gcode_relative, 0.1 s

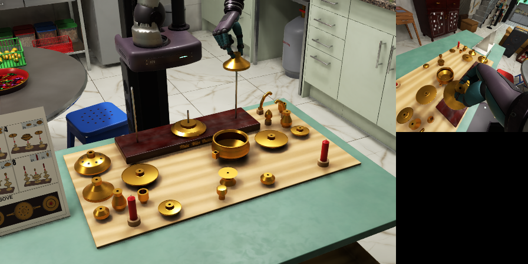R 403 179 276, 40 13 -91, 34 -94 1, 12, tips 16 27 124, 16 62 126, 7 45 62, -11 43 56, -22 42 51. Base. Camera 1672 -467 809, -80 32 -50, 39 92 -3

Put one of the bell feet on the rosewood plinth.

G91 G1 X0.0 Y0.3 Z-2.3 A0.0 B0.0 C0.0 S0.0
